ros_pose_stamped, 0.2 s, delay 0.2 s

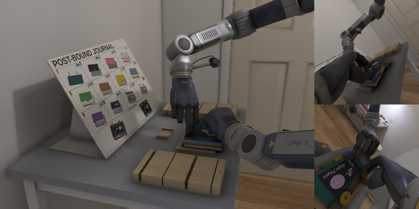R 444 41 55, 0 1 -100, -37 93 0, 16, tips 14 28 124, 24 61 126, 7 59 125, -9 41 63, -21 39 57. L 367 48 55, 39 -60 -70, -39 58 -72, 11, tips 15 -34 123, 23 -61 125, 6 -60 125, -10 -40 66, -21 -39 60. Base. Camera 281 813 414, 30 -89 -34, -95 -31 -3
right_pose: {position: {x: 0.4438, y: 0.0408, z: 0.0547}, orientation: {x: -0.189, y: 0.982, z: 0.003, w: 0.001}}
right_gripper: {position: 0.0164}
right_thumb: {thumb_x: 0.0141, thumb_y: 0.0284, thumb_z: 0.1242}
right_index: {index_x: 0.0245, index_y: 0.0611, index_z: 0.1262}
right_middle: {middle_x: 0.0066, middle_y: 0.0587, middle_z: 0.1249}
right_ring: {ring_x: -0.0094, ring_y: 0.0405, ring_z: 0.0629}
right_little: {little_x: -0.0208, little_y: 0.0392, little_z: 0.0567}
left_pose: {position: {x: 0.3668, y: 0.0482, z: 0.0550}, orientation: {x: -0.266, y: 0.882, z: -0.374, w: 0.109}}
left_gripper: {position: 0.0111}
left_thumb: {thumb_x: 0.0153, thumb_y: -0.0344, thumb_z: 0.1232}
left_index: {index_x: 0.0234, index_y: -0.0607, index_z: 0.1255}
left_middle: {middle_x: 0.0063, middle_y: -0.0604, middle_z: 0.1251}
left_ring: {ring_x: -0.0098, ring_y: -0.0401, ring_z: 0.0663}
left_little: {little_x: -0.0212, little_y: -0.0393, little_z: 0.0596}
base: {forward: 0.0000, left: 0.0000, turn_left: 0.000}

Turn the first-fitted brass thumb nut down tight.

right_pose: {position: {x: 0.4439, y: 0.0387, z: 0.0510}, orientation: {x: 0.051, y: 0.999, z: -0.005, w: -0.001}}
right_gripper: {position: 0.0004}
right_thumb: {thumb_x: 0.0189, thumb_y: 0.0539, thumb_z: 0.1159}
right_index: {index_x: 0.0214, index_y: 0.0451, index_z: 0.1202}
right_middle: {middle_x: 0.0053, middle_y: 0.0479, middle_z: 0.1192}
right_ring: {ring_x: -0.0101, ring_y: 0.0416, ring_z: 0.0580}
right_little: {little_x: -0.0209, little_y: 0.0401, little_z: 0.0531}
left_pose: {position: {x: 0.3688, y: 0.0504, z: 0.0460}, orientation: {x: -0.268, y: 0.884, z: -0.367, w: 0.110}}
left_gripper: {position: 0.0334}
left_thumb: {thumb_x: 0.0124, thumb_y: -0.0126, thumb_z: 0.1272}
left_index: {index_x: 0.0237, index_y: -0.0604, index_z: 0.1260}
left_middle: {middle_x: 0.0063, middle_y: -0.0608, middle_z: 0.1257}
left_ring: {ring_x: -0.0099, ring_y: -0.0402, ring_z: 0.0656}
left_little: {little_x: -0.0208, little_y: -0.0390, little_z: 0.0603}
